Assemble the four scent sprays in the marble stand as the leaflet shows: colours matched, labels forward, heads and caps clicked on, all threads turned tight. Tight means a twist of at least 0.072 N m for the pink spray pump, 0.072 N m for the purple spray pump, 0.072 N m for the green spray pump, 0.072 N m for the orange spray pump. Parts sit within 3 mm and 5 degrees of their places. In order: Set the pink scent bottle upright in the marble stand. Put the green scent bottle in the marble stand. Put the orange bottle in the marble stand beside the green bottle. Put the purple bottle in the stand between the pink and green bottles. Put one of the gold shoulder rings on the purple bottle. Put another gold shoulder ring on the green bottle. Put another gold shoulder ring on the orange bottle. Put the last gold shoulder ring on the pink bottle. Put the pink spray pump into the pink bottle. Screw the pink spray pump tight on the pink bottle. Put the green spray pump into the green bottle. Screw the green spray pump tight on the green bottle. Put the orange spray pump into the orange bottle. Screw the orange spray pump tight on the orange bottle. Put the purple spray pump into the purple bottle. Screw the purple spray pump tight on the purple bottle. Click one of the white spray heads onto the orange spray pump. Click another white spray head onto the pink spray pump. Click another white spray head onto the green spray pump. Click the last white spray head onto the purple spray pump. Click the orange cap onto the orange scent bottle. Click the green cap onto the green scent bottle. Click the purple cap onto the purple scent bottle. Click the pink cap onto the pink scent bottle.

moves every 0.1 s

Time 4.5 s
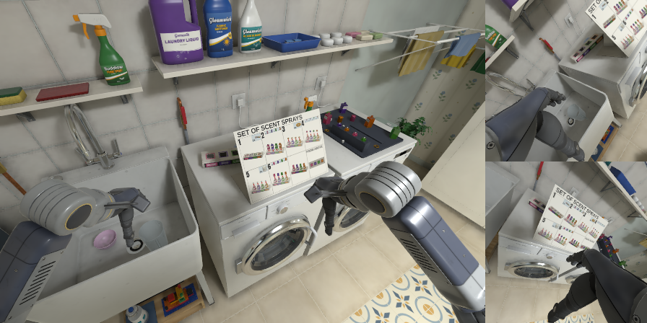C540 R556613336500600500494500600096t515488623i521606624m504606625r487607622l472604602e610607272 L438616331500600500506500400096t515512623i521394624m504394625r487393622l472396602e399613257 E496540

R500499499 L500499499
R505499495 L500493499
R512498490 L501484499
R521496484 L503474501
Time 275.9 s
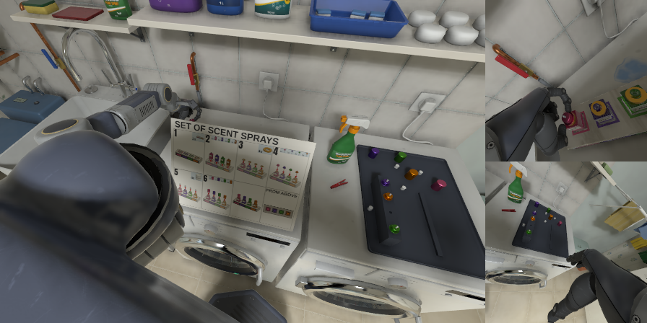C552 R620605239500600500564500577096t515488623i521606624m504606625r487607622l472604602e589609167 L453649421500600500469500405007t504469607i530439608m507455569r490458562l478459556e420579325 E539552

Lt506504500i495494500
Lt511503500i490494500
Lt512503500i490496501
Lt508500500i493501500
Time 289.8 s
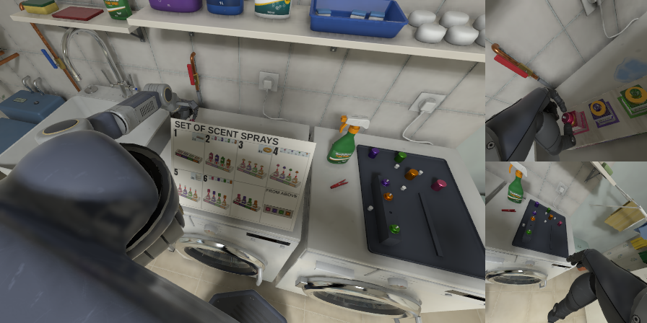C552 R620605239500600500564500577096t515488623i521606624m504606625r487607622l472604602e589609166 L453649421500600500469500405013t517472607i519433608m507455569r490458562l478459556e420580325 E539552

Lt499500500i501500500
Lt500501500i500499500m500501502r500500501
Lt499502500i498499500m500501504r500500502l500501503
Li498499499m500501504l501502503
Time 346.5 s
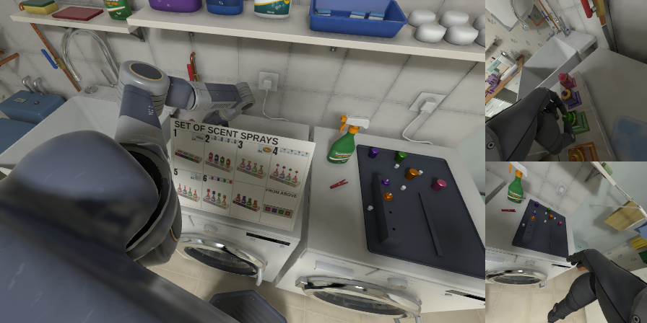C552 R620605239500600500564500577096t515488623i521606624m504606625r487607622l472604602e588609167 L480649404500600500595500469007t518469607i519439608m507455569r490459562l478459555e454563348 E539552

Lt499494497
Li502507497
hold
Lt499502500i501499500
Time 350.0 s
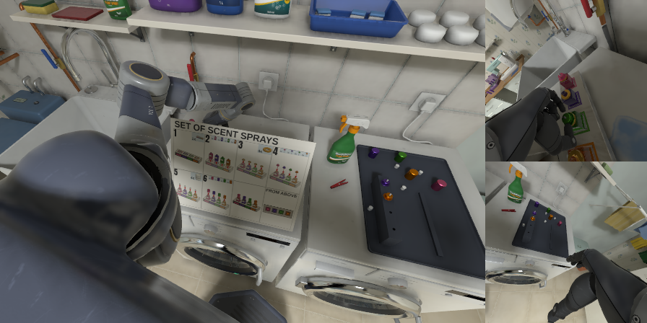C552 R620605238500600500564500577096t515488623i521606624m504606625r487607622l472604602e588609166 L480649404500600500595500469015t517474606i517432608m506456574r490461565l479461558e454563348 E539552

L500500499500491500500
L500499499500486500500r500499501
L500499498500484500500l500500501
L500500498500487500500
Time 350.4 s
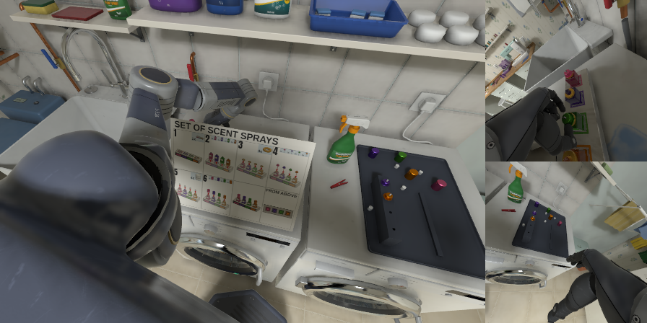C552 R620605239500600500564500577096t515488623i521606624m504606625r487607622l472604602e588609166 L480650403500600500599500489015t517474606i517432608m506456574r490460566l479461559e458566349 E539552

L500500499500493500500
L500499499
hold
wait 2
L500498500
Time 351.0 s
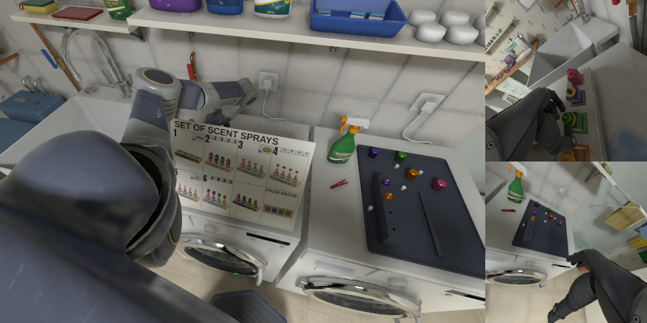C552 R620605238500600500564500577096t515488623i521606624m504606625r487607622l472604602e588609166 L481649403500600500600500493015t517474606i517432608m506456574r490460566l478461560e459567349 E539552

L501497501
hold
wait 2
Lt500495500i500505500
hold
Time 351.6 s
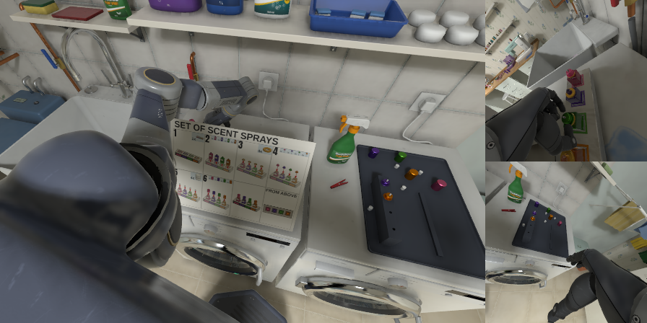C552 R620605238500600500564500577096t515488623i521606624m504606625r487607622l472604602e588609166 L481649404500600500600500493014t517474606i517433608m506456574r490460566l478461560e460567349 E539552

Li501505500
Li501505500
Lt500498500i501505500
Lt500500499i500503498
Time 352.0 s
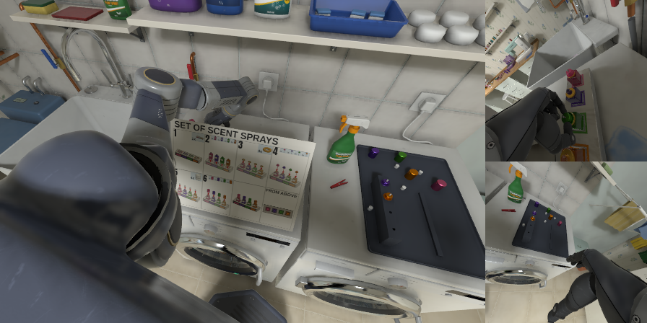C552 R620605238500600500564500577096t515488623i521606624m504606625r487607622l472604602e588609166 L481649404500600500600500493008t517470607i518438609m506456574r490460566l478461560e460567349 E539552

Lt501492495i501509494m500500497r500500497l500499498
Lt502484492i503515490l501500497
Lt502482491i503516490m500500497r500500497l501499497
Lt502482491i504519489m500500497r500500497l501499497
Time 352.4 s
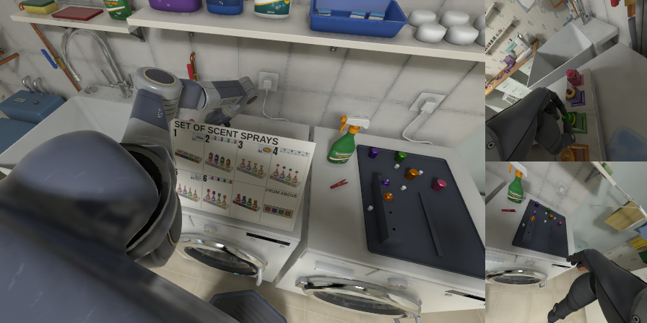C552 R620605238500600500564500577096t515488623i521606624m504606625r487607622l472604602e588609166 L481649404500600500600500493006t518469606i519439607m507456571r490460563l479461557e460567349 E539552

L499500499501503500500t502481490m500500497r500500497e500497501
L499500500500510500500m500500497r500500497l500500498e494493499
L499500499500514500500m500500497r500500497l500500498
L499500499500516500500
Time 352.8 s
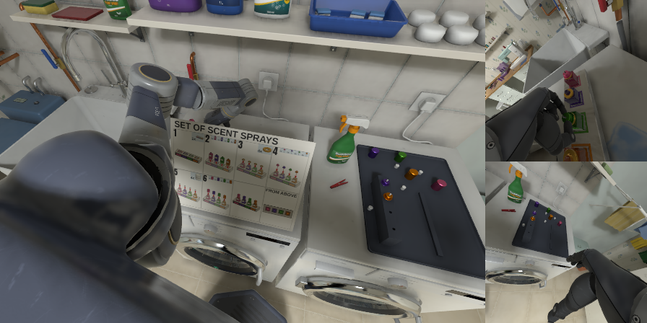C552 R620605239500600500564500577096t515488623i521606624m504606625r487607622l472604602e588609166 L481649404500600500598500481006t518469606i518439608m507456568r490460560l479460554e457564349 E539552

L499500500500516500500m500500497r500499497l500499498
L499500500500516500500
L500500500500516500500m500500497l500499498
L500500500500515500500e490491497
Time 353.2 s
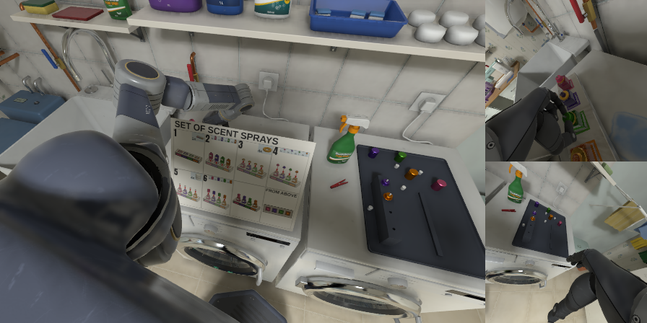C552 R620605239500600500564500577096t515488623i521606624m504606625r487607622l472604602e588609167 L481649404500600500591500458006t520468606i518439608m507456564r490459557l478459552e452562348 E539552

L500500500500516499500t499481489m500499498r500499499
L500500500500516499500
L500500500500512500500
L501500500500506500500i504520487r499499499
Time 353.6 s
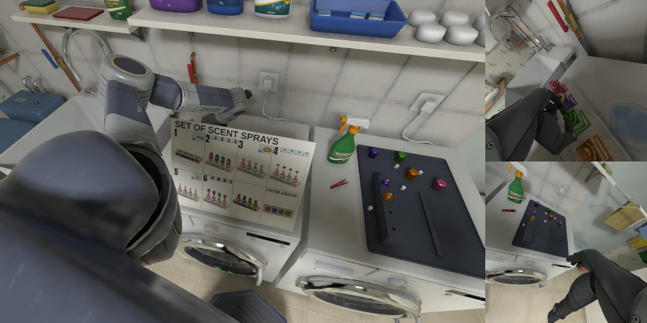C552 R620605239500600500564500577096t515488623i521606624m504606625r487607622l472604602e589609167 L481649404500600500580500440006t521468606i518439608m507455562r490458556l478459551e447559347 E539552

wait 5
Lt497482490r500499500
hold
hold
L500500499500500500500
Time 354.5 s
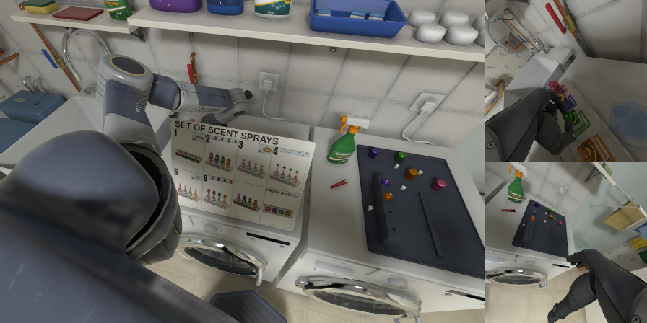C552 R620605239500600500564500577096t515488623i521606624m504606625r487607622l472604602e589609167 L481649404500600500579500439006t520468606i518439608m507455562r490457556l478458551e447559347 E539552

hold
L500500500
hold
Lt498489495i502513493
Lt499498499i500503499
Lt500501500i500499500
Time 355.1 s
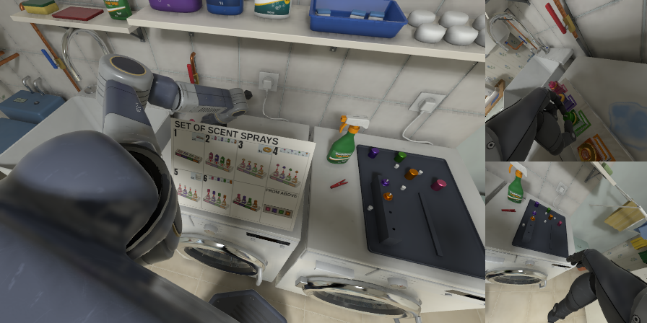C552 R620605239500600500564500577096t515488623i521606624m504606625r487607622l472604602e588609167 L480649404500600500579500439006t520468606i518439609m507455562r490457556l478458551e447559347 E539552

Lt500503500i500497500
Lt500505501i500496499
Lt500507501i500493499m500501502r500501501l500501501
Lt498507501i499493499m500501506r500500503l501502503
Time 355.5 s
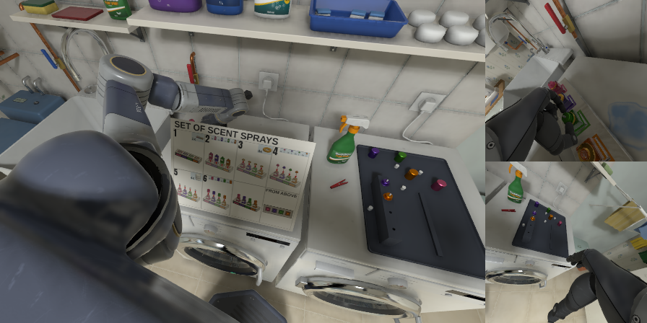C552 R620605239500600500564500577096t515488623i521606624m504606625r487607622l472604602e588609166 L481649404500600500579500439014t520473607i518434608m507455563r490457556l478459551e447559346 E539552

Lt497504500m500502507r500502506l501502505
Lt498501499m500501507r500501503
Lm500500506r500503504
Lr500501505l500500502
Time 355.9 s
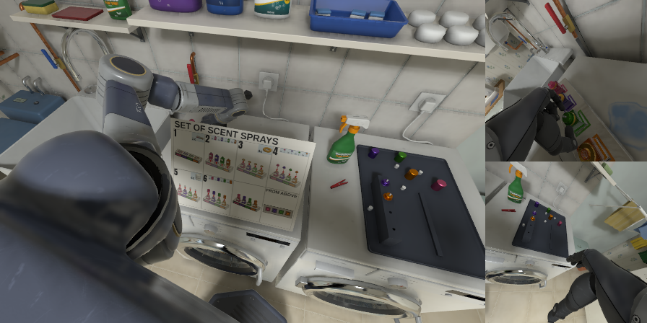C552 R620605239500600500564500577096t515488623i521606624m504606625r487607622l472604602e588609166 L480649404500600500579500439019t518477606i517429607m507457572r490459561l479461556e447559346 E539552

Lt499500500
Lr500500502l500500502
Lm500500501r500500501
Ll501500502
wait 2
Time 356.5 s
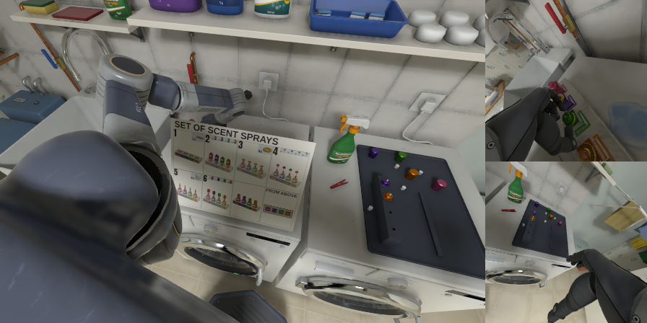C552 R620605239500600500564500577096t515488623i521606624m504606625r487607622l472604602e588609166 L480649404500600500579500439019t517477606i517429607m507457574r490460566l479461559e447559346 E539552

L500499499500493500500
L501500499500486500500
L502500499500483500500
L501500499500483499500
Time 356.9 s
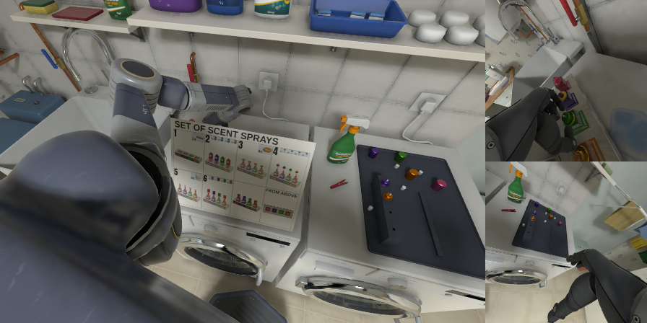C552 R620605239500600500564500577096t515488623i521606624m504606625r487607622l472604602e588609166 L481649404500600500590500456019t517477606i517429607m507457574r490460566l479461559e451562348 E539552

L500499499501483500500
L500500499500483500500e517504504
L500500499500483500500
L500499499500484500500
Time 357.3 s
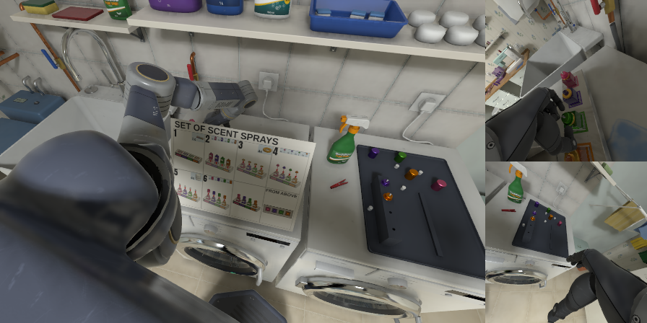C552 R620605238500600500564500577096t515488623i521606624m504606625r487607622l472604602e588609166 L481649404500600500598500481019t517477606i517429607m507457574r490460566l479461560e457564349 E539552

L500499498500490500500
hold
hold
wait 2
Lt501496500i501504500
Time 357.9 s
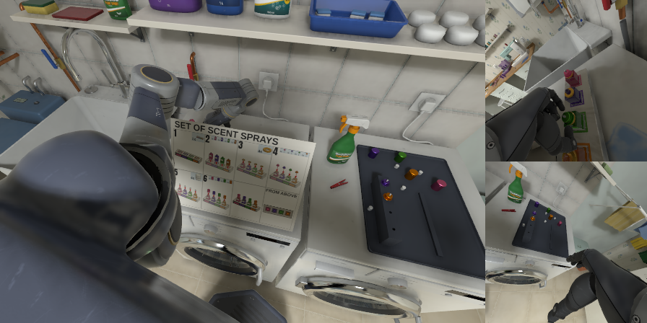C552 R620605238500600500564500577096t515488623i521606624m504606625r487607622l472604602e588609166 L481649404500600500599500486019t517477606i517429607m507457574r490460566l479461560e458566349 E539552

Lt501495500i501505500
hold
Li500505500
Lt500499500i500505500
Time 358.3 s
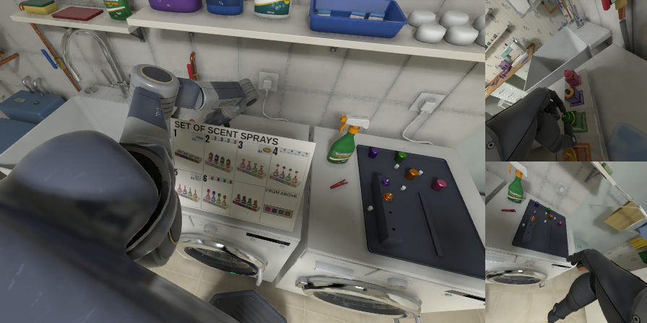C552 R620605238500600500564500577096t515488623i521606624m504606625r487607622l472604602e588609166 L481649404500600500599500486012t518472606i518434608m507457574r490460566l479461559e458566349 E539552

Lt500499500i500505500
Lt500497500i501505500
Lt500496500i500499500
Lt500499500i500501500
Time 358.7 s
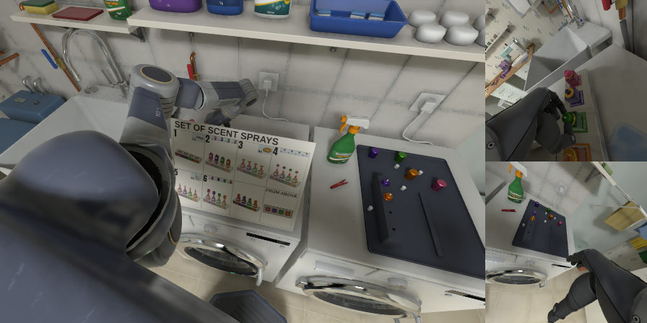C552 R620605238500600500564500577096t515488623i521606624m504606625r487607622l472604602e588609166 L481649404500600500599500486008t517470607i518438608m507457574r490460566l479461560e458565349 E539552

Lt500494497i501508496m500500498r500500499l500500499
Lt501487493i503516491m500500497r500500497l500500497
Lt502482490i504519488m500500497
Li504518489m500500497r500500497l501500497
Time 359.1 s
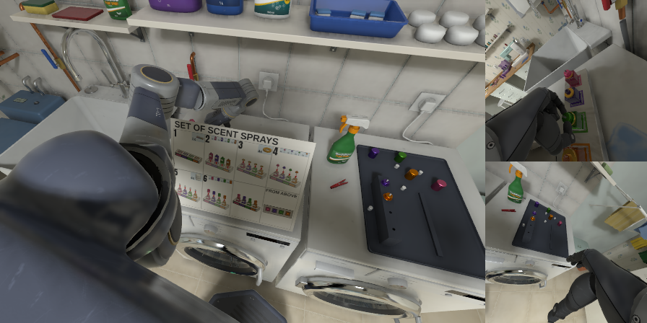C552 R620605238500600500564500577096t515488623i521606624m504606625r487607622l472604602e588609166 L481649404500600500599500486006t517469606i518439608m507457572r490460564l479461557e458565349 E539552

Lt502481490i504519488m500500497r500500497l501499498
L500499499500501500500m500500497l501499498
L500499499500507500500i504520488m500500497r500500497l500499498
L499499499500513500500m500500497l500500498
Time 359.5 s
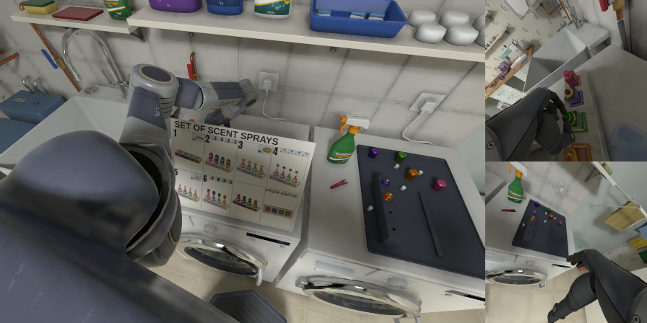C552 R620605238500600500564500577096t515488623i521606624m504606625r487607622l472604602e588609166 L481649404500600500598500482005t518468606i518439608m507457568r490460561l479460554e457565349 E539552

L499500499500515500500t502482490m500500497r500499497l500500498
L499500500500516500500
L500500500500516499500m500499497r500499498l500499498
L500500500500516499500
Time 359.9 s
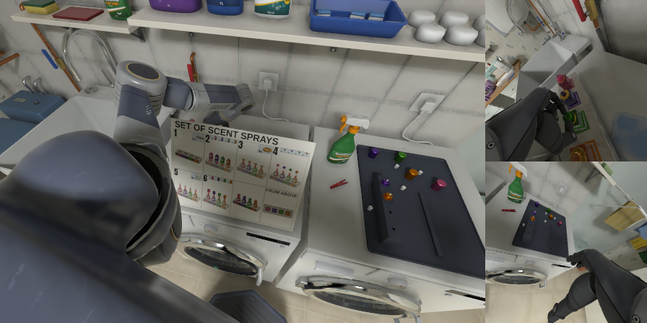C552 R620605239500600500564500577096t515488623i521606624m504606625r487607622l472604602e588609167 L481649404500600500592500460006t521468606i518439608m507456565r490459558l479459552e452563348 E539552

L500500500500516500500t498482490i504520487r500499498e491492498
L500500500501516500500
L500500500500516499500
L501500500500515499500r499498499l500499500
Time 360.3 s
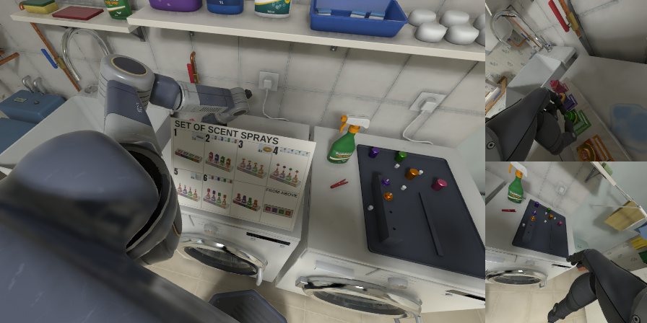C552 R620605239500600500564500577096t515488623i521606624m504606625r487607622l472604602e589609167 L480648404500600500580500440005t520468606i518440608m507456563r490458556l478459551e447559347 E539552

L501500500500510500500
hold
hold
hold
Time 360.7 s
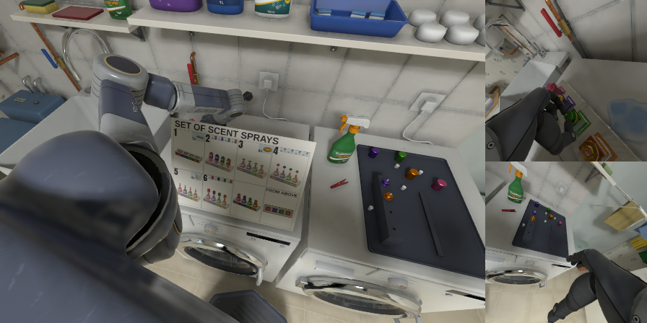C552 R620605239500600500564500577096t515488623i521606624m504606625r487607622l472604602e589609167 L481648404500600500574500433005t520468606i518440608m507456563r489457556l478458551e445559346 E539552

hold
hold
hold
L500499499
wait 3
L500499499
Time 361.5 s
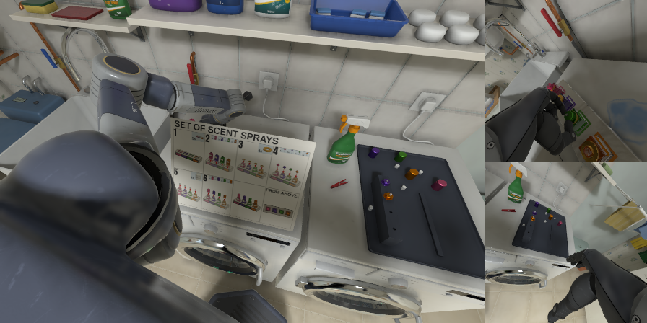C552 R620605239500600500564500577096t515488623i521606624m504606625r487607622l472604602e589609166 L480648404500600500574500433005t520468606i518440608m507456563r489457556l478458551e445558346 E539552

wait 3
Lt498487494i503515491
Lt499496498i501505498
Lt500501500i500499500
Lt500503500i499498500
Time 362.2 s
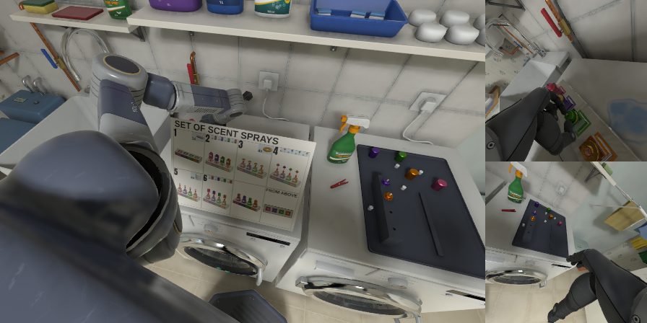C552 R620605239500600500564500577096t515488623i521606624m504606625r487607622l472604602e589609166 L481648404500600500574500433006t519468606i518439609m507456563r489457556l478458551e445558346 E539552

Lt501505502i499496500
Lt500505501i499495500m500500501r500500501
Lt499507501i499490499m500501505r500501502l500500503
Lt498505500i499493499m500502507r500502506l501502505
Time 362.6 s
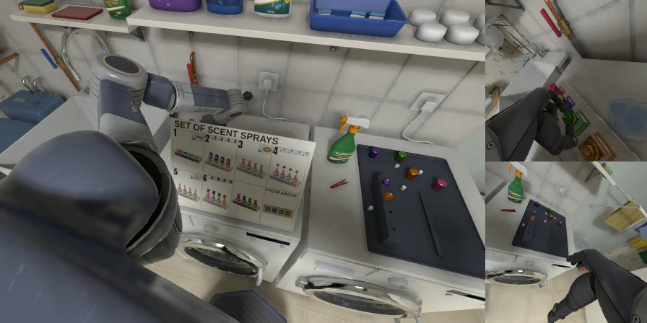C552 R620605239500600500564500577096t515488623i521606624m504606625r487607622l472604602e589609166 L481648404500600500574500433017t519475608i517431608m507456566r490458557l478458553e445558346 E539552

Lt498503499m500501507r500501504l501503506
Lm500500506r500501506
Lt499500499i500501500r500501505l500500502
Ll500500502
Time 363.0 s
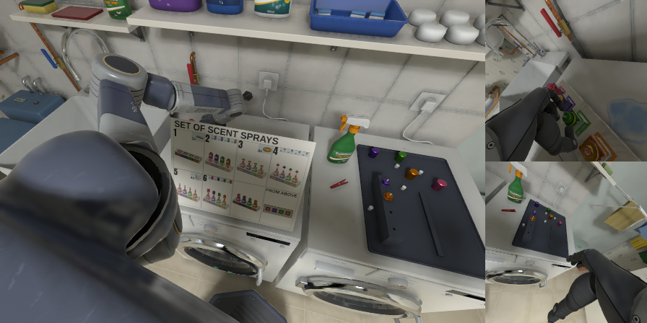C552 R620605239500600500564500577096t515488623i521606624m504606625r487607622l472604602e589609166 L480648404500600500574500433019t517477607i517429608m507457573r490459565l478460558e445558346 E539552

hold
Lm499500501
hold
Ll501500501
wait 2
L500500499500493500500
L501501499500487500500
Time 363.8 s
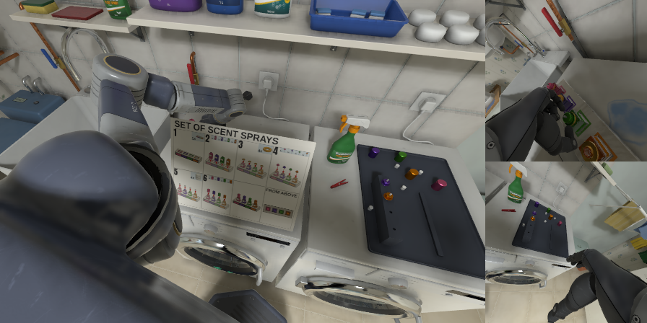C552 R620605239500600500564500577096t515488623i521606624m504606625r487607622l472604602e589609166 L481648404500600500577500436019t517477607i517430608m506457574r490460566l479461560e446559346 E539552

L501501499500485500500
L501500499500484500500
L500499499500484500500
L500499499500484500500e513504503
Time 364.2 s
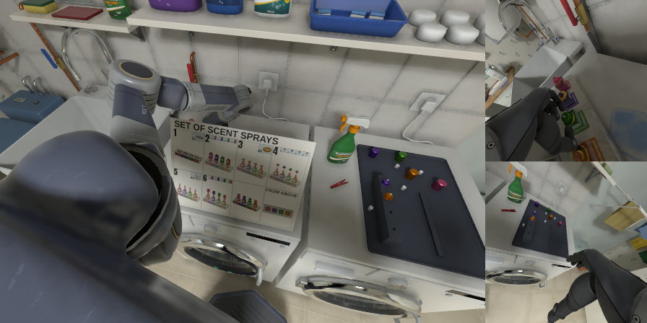C552 R620605239500600500564500577096t515488623i521606624m504606625r487607622l472604602e589609166 L481649404500600500590500456019t517477607i517430608m506457574r490460566l479461560e451563347 E539552

L500499499500485500500
L500500499500485500500
L501500499500485500500
L500499499500485500500
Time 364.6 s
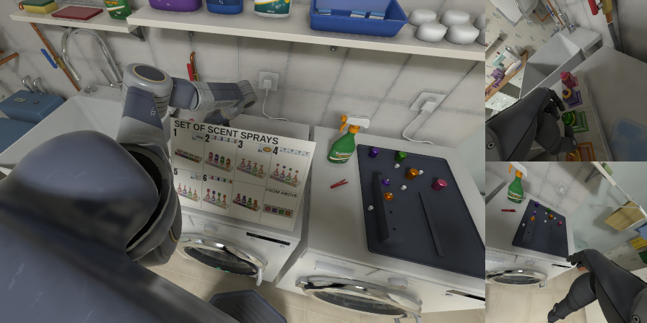C552 R620605239500600500564500577096t515488623i521606624m504606625r487607622l472604602e589609166 L481649404500600500598500478019t517477607i517430608m506457574r490460566l479461560e456565349 E539552

L500499499500491500500
hold
hold
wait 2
Lt500495500i500505500
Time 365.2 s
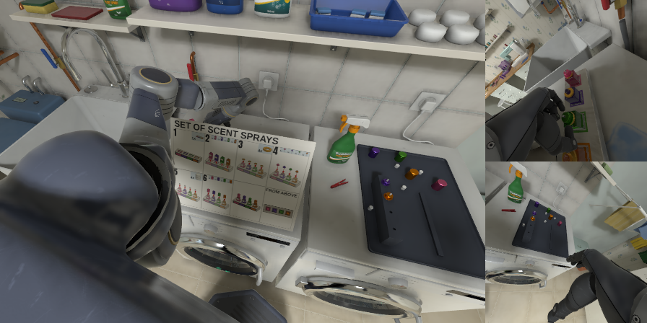C552 R620605238500600500564500577096t515488623i521606624m504606625r487607622l472604602e589609166 L481649404500600500599500486019t517477607i517430608m506457574r490460566l479461560e458566349 E539552

hold
Li500505500
Li501505500
Lt501499500i501505500
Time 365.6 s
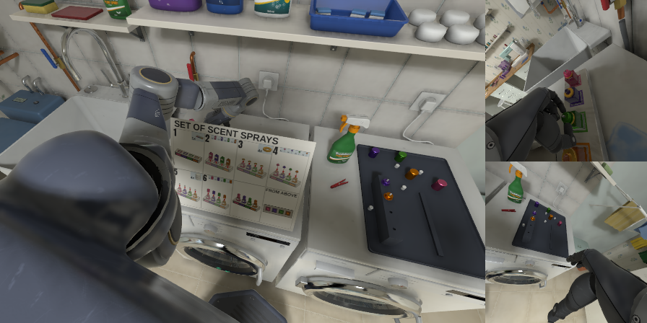C552 R620605238500600500564500577096t515488623i521606624m504606625r487607622l472604602e589609166 L481649404500600500599500486011t517472607i517435608m506457574r490460566l479461560e458566349 E539552

Lt501498500i501505500
Lt500497500i500505500
Lt500496500i500500499
Lt500494497i501507496m500499499r500500499l500500499
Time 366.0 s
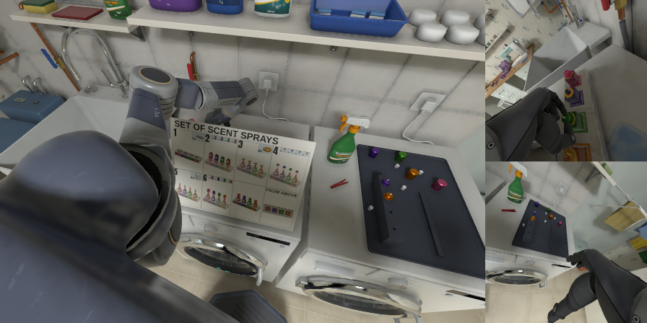C552 R620605239500600500564500577096t515488623i521606624m504606625r487607622l472604602e589609166 L481648404500600500599500486008t518470607i518438609m506457574r490460566l479461560e458566349 E539552

Lt501487493i503514491m501500497r500500497l500500497
Lt502482490i504520488
Li504519489m500500497r500500497l501500497
Lt502482490i503520488m500500497r500500497l501499498
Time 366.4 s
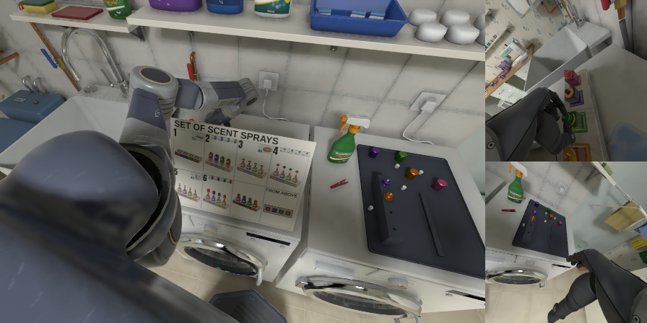C552 R620605238500600500564500577096t515488623i521606624m504606625r487607622l472604602e589609166 L481649404500600500599500486006t518469606i518439608m507457571r490460563l479461557e458566349 E539552

Li504520488m500500497l501499498
L500499498500503500500m500500497r500500497l500499498
L500499499500509500500
L499500499500514500500m500500497r500499497l500500498e490493498
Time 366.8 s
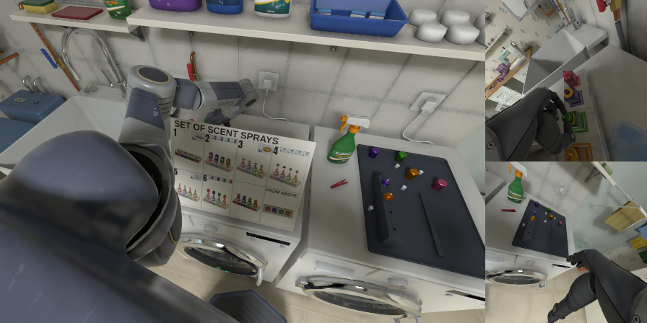C552 R620605238500600500564500577096t515488623i521606624m504606625r487607622l472604602e589609166 L481648404500600500598500480006t518468606i518439608m506457567r490460560l479459554e457565349 E539552

L499500499500516500500
L499499499500516500500m500500497r500499498l500499498
L500499499500516499500
L500500499501516499500e488493497
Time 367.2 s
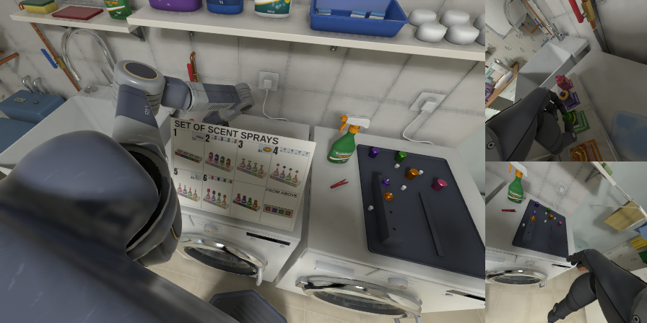C552 R620605239500600500564500577096t515488623i521606624m504606625r487607622l472604602e589609166 L481648404500600500590500457006t521468606i518439608m506457564r490459557l478459552e451563348 E539552

L500500499501516500500m500499499r500499499l500500499
L500500500500516500500
L501500500500516500500
L501500500500512500500
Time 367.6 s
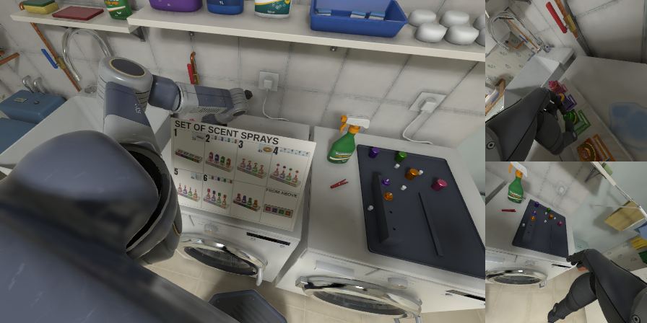C552 R620605239500600500564500577096t515488623i521606624m504606625r487607622l472604602e589609167 L481649404500600500578501437006t522468606i518439608m506456563r490458556l478459551e446560346 E539552

L501500500500506499500
L501500500500502499500
Lt497483490i505520486m500499499r500499499
hold
hold
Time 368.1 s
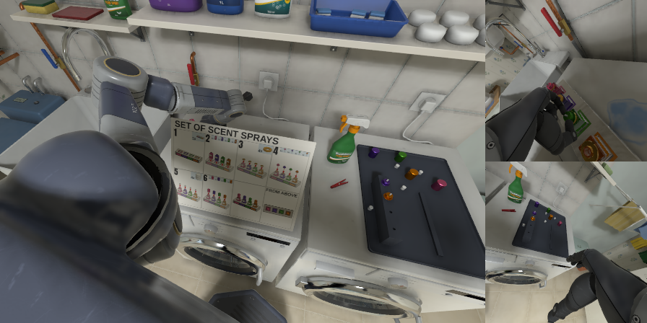C552 R620605239500600500564500577096t515488623i521606624m504606625r487607622l472604602e589609167 L481649404500600500575500433006t522468606i518439608m506455562r490457556l478459551e445560346 E539552

hold
hold
L500499499500500500500
Lt496483490
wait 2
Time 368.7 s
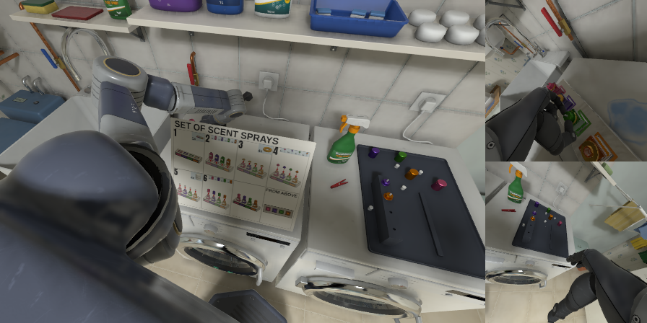C552 R620605239500600500564500577096t515488623i521606624m504606625r487607622l472604602e589609166 L480649404499600500575500434006t519468606i518439608m506455562r490457556l478459551e445559346 E539552

L500499499
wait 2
L500499499
Lt498488495i503515491
Lt500496499i501505498
Lt500501500i500499500
Lt501503501i500498500
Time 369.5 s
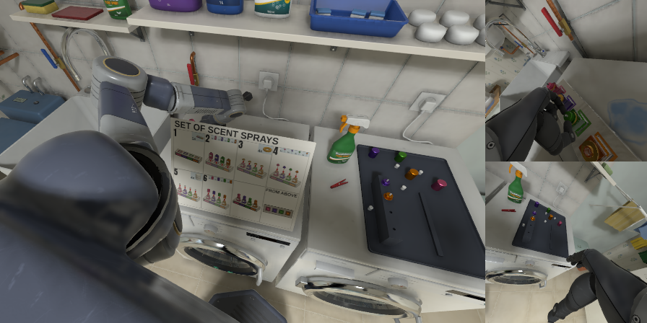C552 R620605239500600500564500577096t515488623i521606624m504606625r487607622l472604602e589609166 L480648404500600500575500434006t518468606i518439609m506455562r490457556l478459551e444559346 E539552

Lt500504500i499496500
Lt500505501i499495499m500500501r500500501
Lt499507501i499491499m500501505r500501502l500501501
Lt499505500i500494499m500501506r500502506l501502505
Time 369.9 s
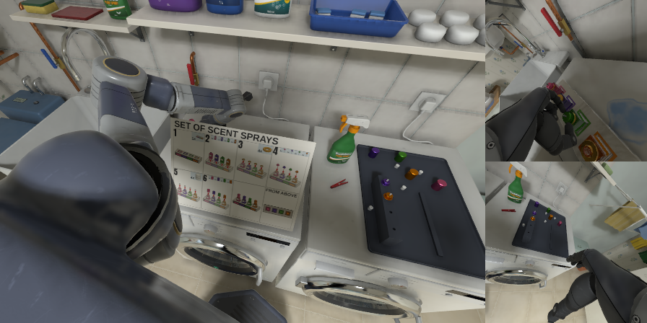C552 R620605239500600500564500577096t515488623i521606624m504606625r487607622l472604602e589609166 L480649403500600500575500433015t518474607i517432608m506455564r490457557l478459551e444559345 E539552

Li500497500m500500506r500501504l501501504
Lt499501499m500500506r500503504l501501503
Lm500501505r500502504l500500502
Lm500501504
